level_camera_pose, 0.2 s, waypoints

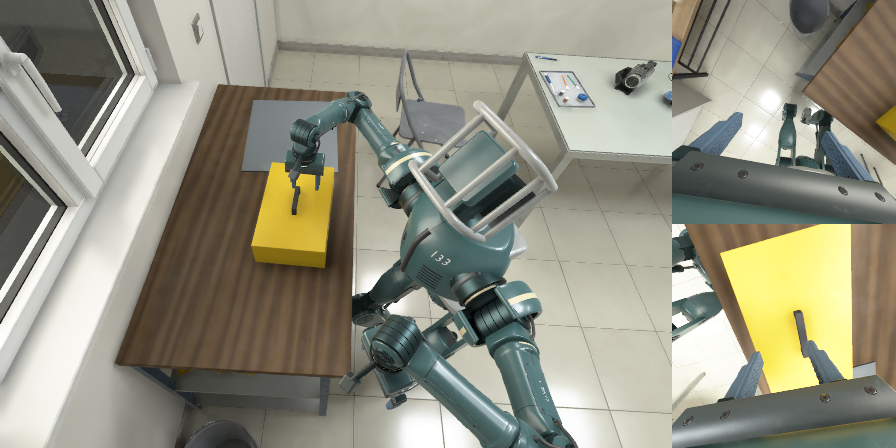R -57 883 764, -1 100 1, -100 -1 8, 60. L 118 784 188, 0 100 0, -36 0 93, 110. Base. Camera 1107, 3 82 57, 100 -4 0
R486721441499600501400499508060 L529696297500600500464500593110 B500500500

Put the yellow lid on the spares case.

done
